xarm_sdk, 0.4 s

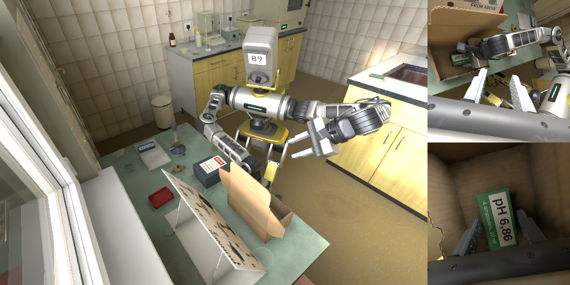R 477 170 40, 11 24 -96, 91 -41 0, 61. L 435 255 363, 0 -71 -71, -71 -50 50, 40. Base. Camera 1022 307 831, -66 -40 -63, -49 87 -4
right.set_servo_cartesian([476.9, 169.8, 39.6, 180.0, -15.3, 65.6])
right.set_gripper_position(473)
left.set_servo_cartesian([435.2, 254.9, 362.8, 144.9, -30.1, -35.4])
left.set_gripper_position(309)
base.move(0.0, 0.0, 0.0)

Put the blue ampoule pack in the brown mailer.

right.set_servo_cartesian([475.5, 167.9, 93.9, 180.0, -15.3, 65.1])
